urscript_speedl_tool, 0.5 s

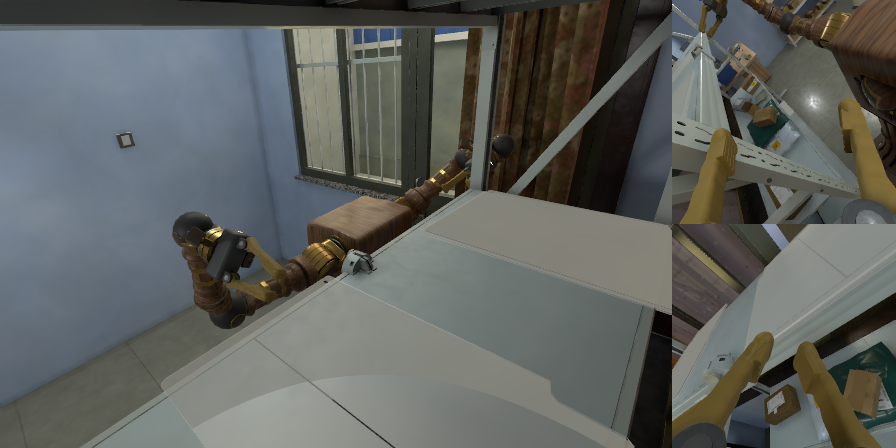R -131 320 478, 78 23 -59, -48 81 -32, 23. L 331 364 988, -78 39 -49, -35 39 85, 100. Camera 1634, -3 42 91, 100 8 0

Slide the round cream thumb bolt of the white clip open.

speedl(in_tool([-0.071, -0.062, 0.004, -0.17, -0.17, -0.67]), a=5) # right
rq_move(172) # right
speedl(in_tool([0.000, 0.000, 0.000, 0.00, 0.00, 0.00]), a=5) # left
rq_move(0) # left
